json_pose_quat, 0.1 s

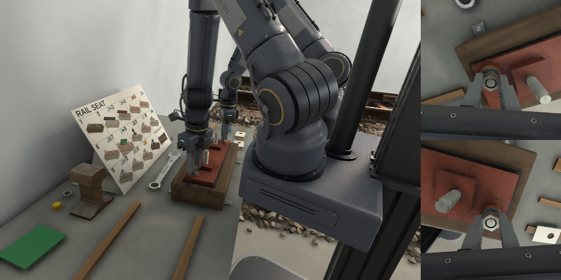R 390 -166 117, 0 1 -100, 64 -77 0, 23. L 338 114 116, 0 0 -100, -9 -100 0, 23. Base. Camera -42 660 514, 47 -78 -42, -84 -54 8
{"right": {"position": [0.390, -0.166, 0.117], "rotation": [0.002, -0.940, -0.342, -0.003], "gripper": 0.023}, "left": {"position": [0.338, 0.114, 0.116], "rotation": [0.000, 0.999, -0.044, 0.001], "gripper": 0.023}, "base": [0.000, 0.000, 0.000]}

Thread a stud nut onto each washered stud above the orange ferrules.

{"right": {"position": [0.390, -0.166, 0.116], "rotation": [0.002, -0.971, -0.239, -0.002], "gripper": 0.000}, "left": {"rotation": [0.000, 0.989, -0.150, 0.000], "gripper": 0.000}}
